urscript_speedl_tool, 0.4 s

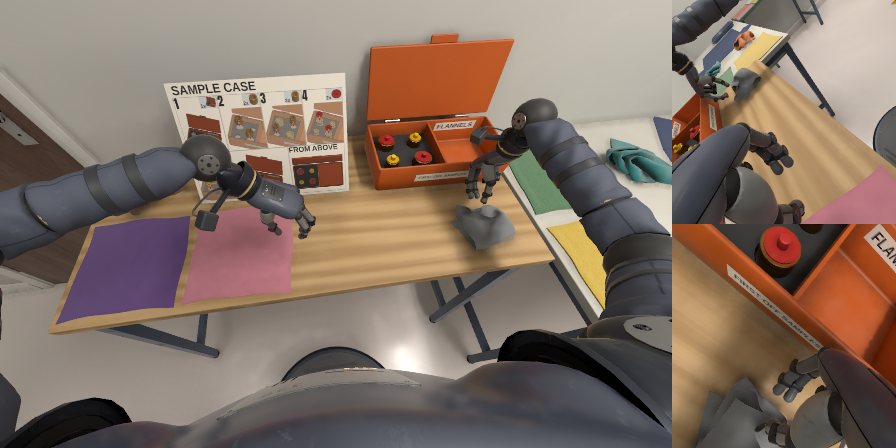R 379 551 431, 7 83 -55, -12 55 82, 25, tips 15 27 124, 24 67 126, 6 67 125, -10 40 66, -22 39 60. L -100 493 289, 1 100 0, -100 1 3, 36, tips 15 -22 124, 24 -72 125, 7 -72 125, -10 -40 66, -21 -39 60. Base. Head -8 58. Camera 1456, 0 85 53, 100 0 0

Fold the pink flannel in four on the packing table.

speedl(in_tool([-0.016, -0.019, -0.043, -0.28, -0.07, -0.22]), a=5) # right
rq_move(188) # right
set_thumb([0.000, 0.000, 0.000]) # right
set_index([0.000, 0.000, 0.000]) # right
set_middle([0.000, 0.000, 0.000]) # right
set_ring([0.000, 0.000, 0.000]) # right
set_little([0.000, 0.000, 0.000]) # right
speedl(in_tool([0.000, 0.000, 0.000, 0.00, 0.00, 0.00]), a=5) # left
rq_move(161) # left
set_thumb([0.000, 0.000, 0.000]) # left
set_index([0.000, 0.000, 0.000]) # left
set_middle([0.000, 0.000, 0.000]) # left
set_ring([0.000, 0.000, 0.000]) # left
set_little([0.000, 0.000, 0.000]) # left
set_base([0.000, 0.000, 0.000])
set_head([0.00, 0.00])
